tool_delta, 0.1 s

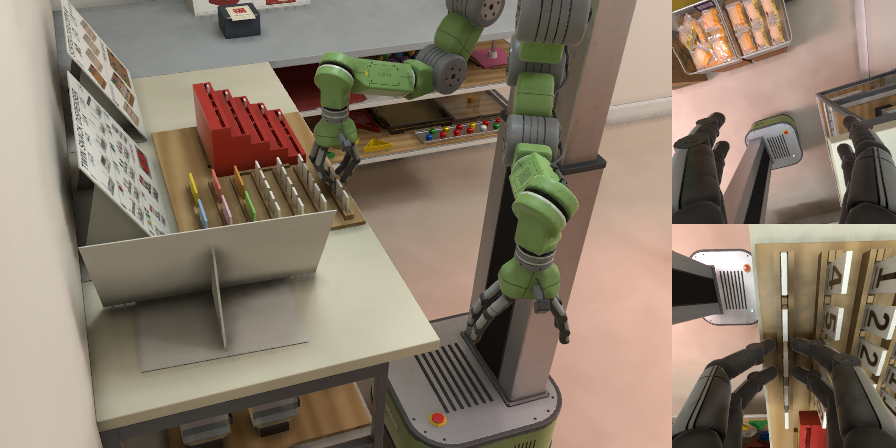R 11 952 1471, 0 100 0, -95 0 -32, 16, tips 18 -16 147, 18 16 147, -18 16 147, -18 -16 147. L 320 901 924, 0 100 0, -100 0 1, 126, tips 18 74 147, 18 -74 147, -18 -74 147, -18 74 147. Base. Camera 1872, 1 60 80, 100 -2 0

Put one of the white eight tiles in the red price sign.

R500500502500500500501t500500500i500501500m500501500r500499500 B500500500
